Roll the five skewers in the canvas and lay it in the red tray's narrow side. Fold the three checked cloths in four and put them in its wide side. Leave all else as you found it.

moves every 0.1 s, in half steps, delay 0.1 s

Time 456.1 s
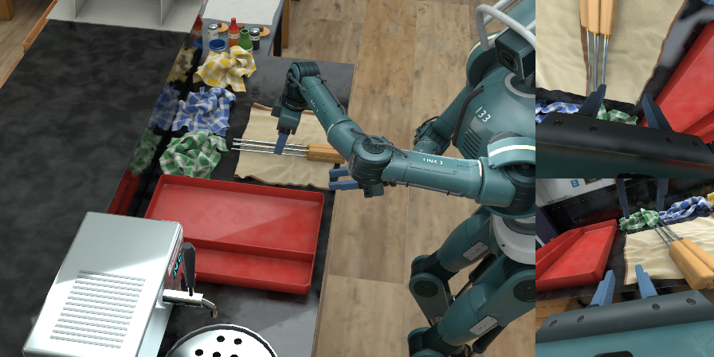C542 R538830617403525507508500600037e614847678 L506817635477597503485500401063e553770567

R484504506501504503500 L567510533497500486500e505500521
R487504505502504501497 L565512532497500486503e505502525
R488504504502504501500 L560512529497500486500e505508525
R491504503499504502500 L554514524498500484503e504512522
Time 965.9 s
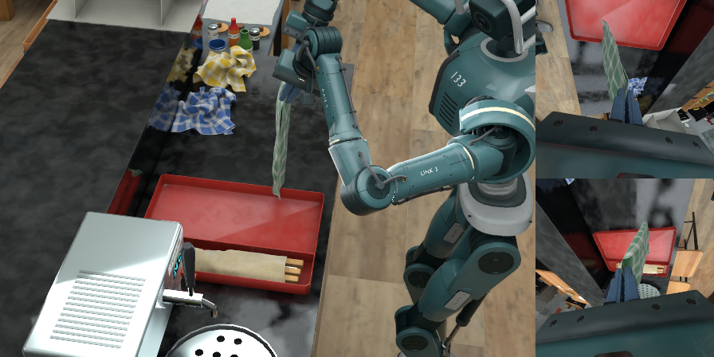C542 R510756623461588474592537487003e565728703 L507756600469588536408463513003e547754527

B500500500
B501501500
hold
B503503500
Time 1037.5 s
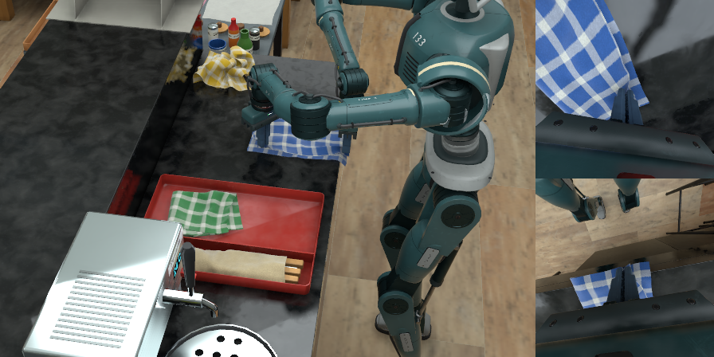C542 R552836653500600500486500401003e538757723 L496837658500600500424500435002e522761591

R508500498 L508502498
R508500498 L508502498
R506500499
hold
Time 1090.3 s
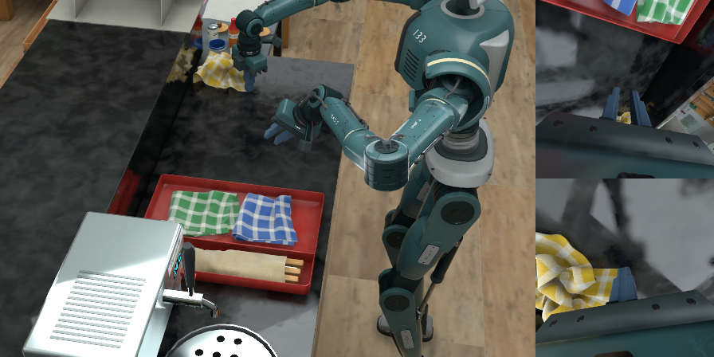C542 R486837720500600500560500420000e550773759 L500807629444576532420440503019e557752542

R506502492
R512502486
R515504481
R517504478
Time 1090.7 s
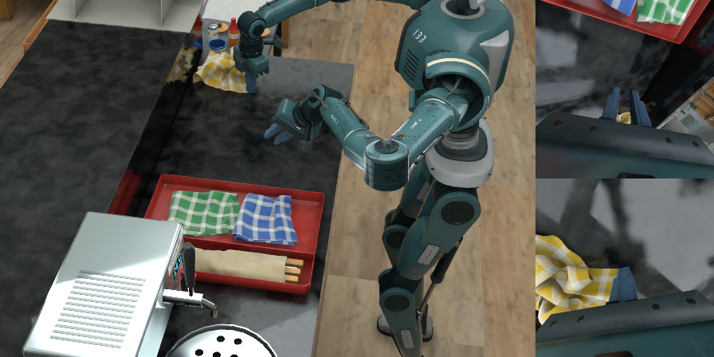C542 R488837718500600500560500420000e550773760 L500807629444576532420440503019e557752542

R520502475
R522504474
R524504472
R525504471
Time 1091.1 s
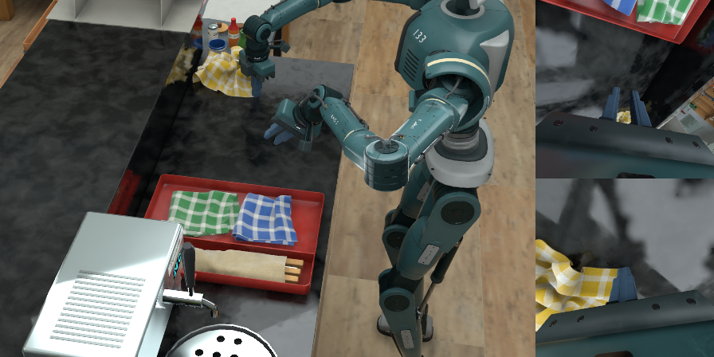C542 R492837713500600500560500420000e551773760 L500807629444576532420440503019e557752542

R524504468
R527504468
R527504468
R527504468e496498495
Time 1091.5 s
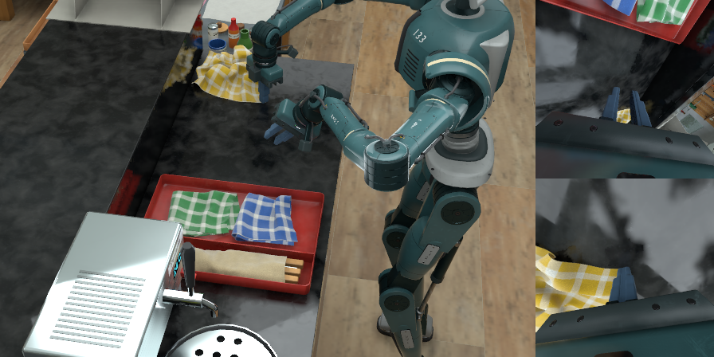C542 R498837706500600500560500420000e551774760 L500807629444576532420440503019e557752542

R528504466
R526504465
R526504465
R527504468
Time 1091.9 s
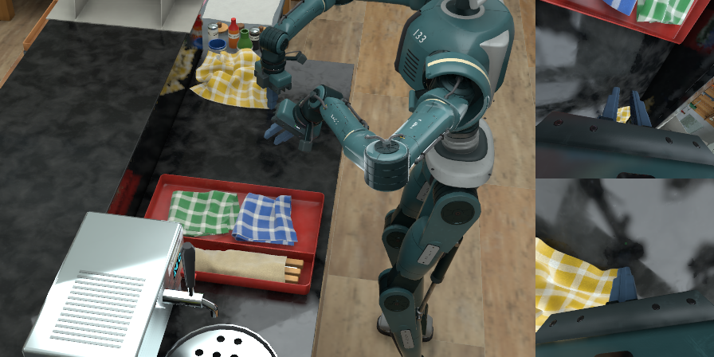C542 R503837699500600500560500420000e550774759 L500807629444576532420440503019e557752542

R526504469
R524504468
R523504470
R524504472
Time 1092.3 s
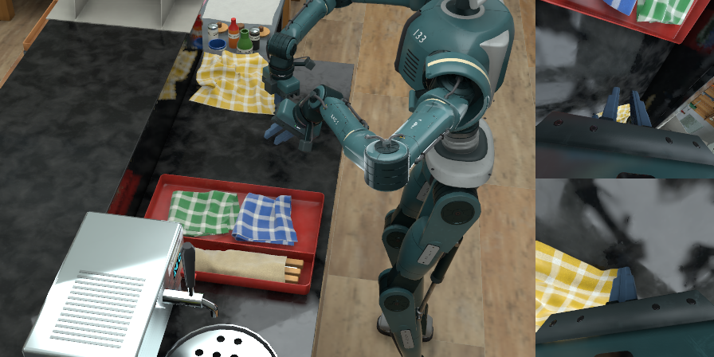C542 R509837692499600500560500420000e549775756 L500807629444576532420440503019e557752542

R522504474
R519504476
R516504480
R514504483
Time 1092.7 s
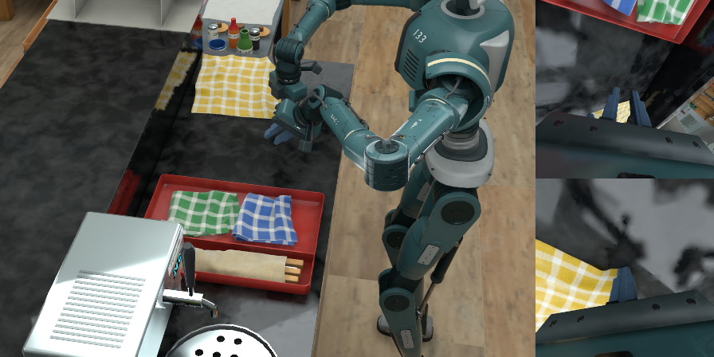C542 R513837687500600500560500420000e548776754 L500807629444576532420440503019e557752542

R510504490
hold
hold
hold
R504504493 L495504504498492492500
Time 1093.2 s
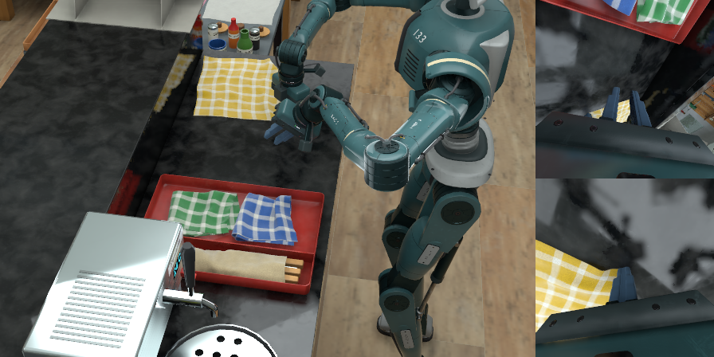C542 R515837686500600500560500420000e547776753 L500807629444576532420440503019e557752542

R510504485 L490508508497484486503
R513504480 L485510512497482483500
R515504478 L483510515497482483504
R517504475 L479510520497482483500
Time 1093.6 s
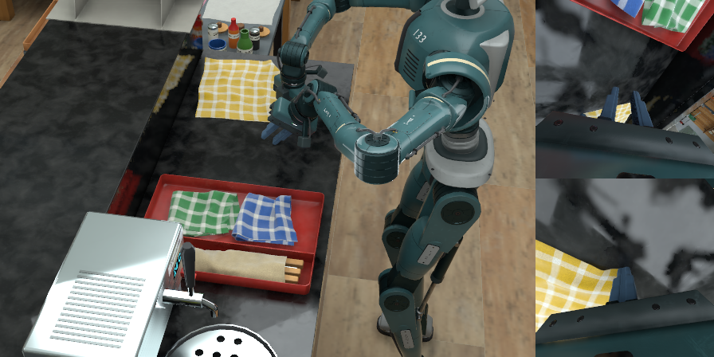C542 R516837683500600500560500420000e547777752 L499809631448581526415447496022e551750547

R519504472e493498486 L477514520497482483500
R520504470 L474516521497482483500
R520504470 L473514522498482484504
R521504469 L472514527498482484500
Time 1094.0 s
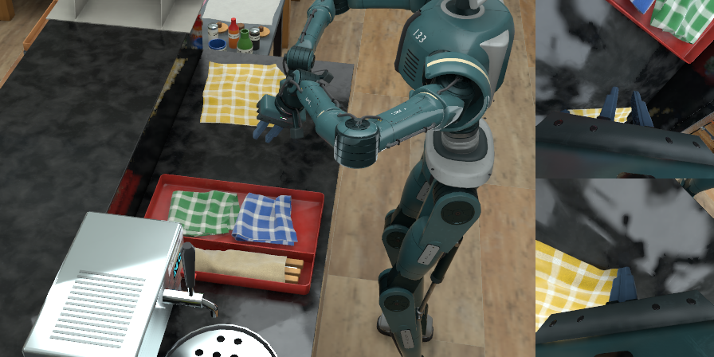C542 R520837677500600500560500420000e545776748 L494812635456588517410458485024e542748556

R522504467 L471514529497482483500
R522504467 L469514527497482483500
R522504467 L469516527498484484503
R522504467 L471516529498484484500e471498557
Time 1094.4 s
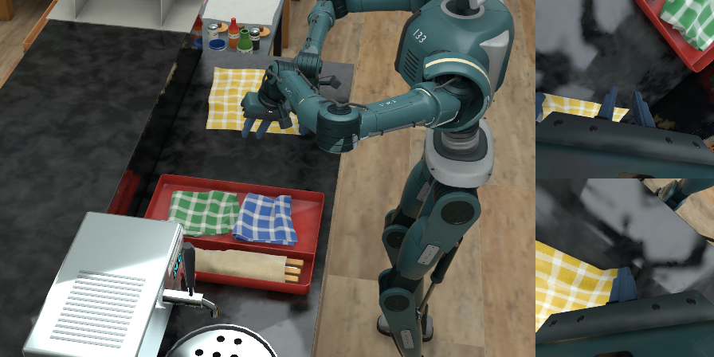C542 R525837671500600500560500420000e544777744 L487815641466593511409470473028e533748567

R524504465 L471514529497482483500
R523504470 L469512527497482483500
R521506469 L473514525498482484504
R520506470 L476512525497482486500
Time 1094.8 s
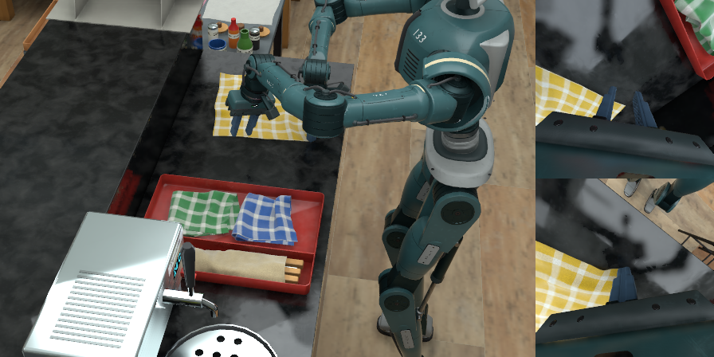C542 R530837664500600500560500420000e543779738 L481818647478597505410482461031e527749579

R519504472 L477510523497482486500
R518506474 L480510523498482484500
R516506477 L482510519497482483503
R516506480 L485508514497484483500
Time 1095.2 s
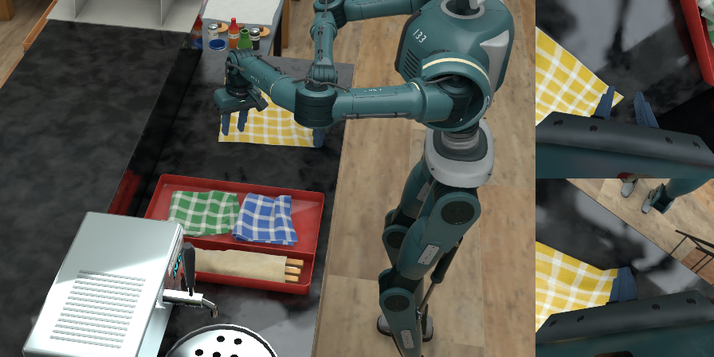C542 R534837658499600500560500420000e542780733 L476821652489599502414492449035e524752591

R513506485 L490506510498484484500
R507506490 L494502505
hold
R501506498 L500500500500500500500
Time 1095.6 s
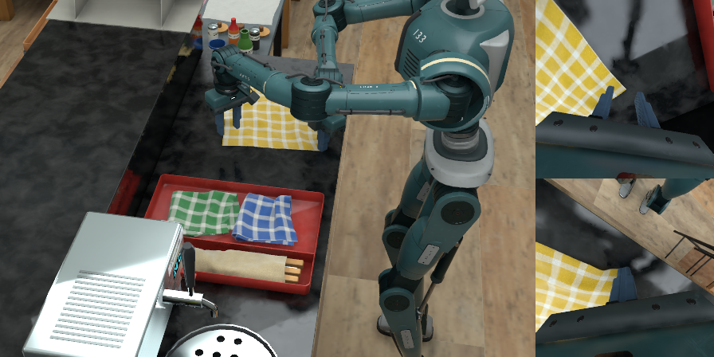C542 R536837655500600500560500420000e542780730 L474822655500600500420500440038e522755599

hold
R500504500
R500498500 L499504502500498500500
R500492500 L498506503500496500500
R500484500 L499508504500496500500
